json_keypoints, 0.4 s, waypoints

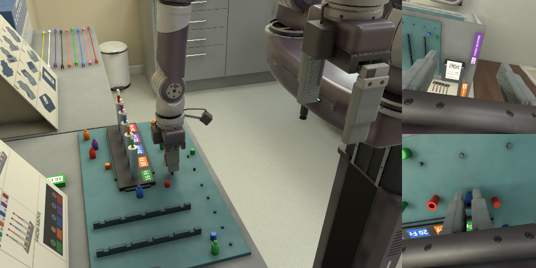R 380 -148 43, -1 0 -100, 0 100 0, 14. L 270 275 406, 0 1 -100, 0 100 1, 94. Base. Camera 556 636 644, -26 -80 -54, -95 30 1
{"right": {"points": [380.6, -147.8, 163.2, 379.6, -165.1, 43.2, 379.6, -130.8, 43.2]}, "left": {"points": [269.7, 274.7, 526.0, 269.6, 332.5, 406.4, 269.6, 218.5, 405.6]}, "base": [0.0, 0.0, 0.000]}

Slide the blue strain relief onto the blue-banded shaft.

{"right": {"points": [406.5, -181.4, 238.7, 405.5, -191.3, 118.7, 406.1, -171.3, 118.7]}, "left": {"points": [268.6, 274.8, 526.3, 268.7, 332.6, 406.6, 268.6, 218.6, 405.9]}, "base": [-0.1, 0.0, 0.000]}
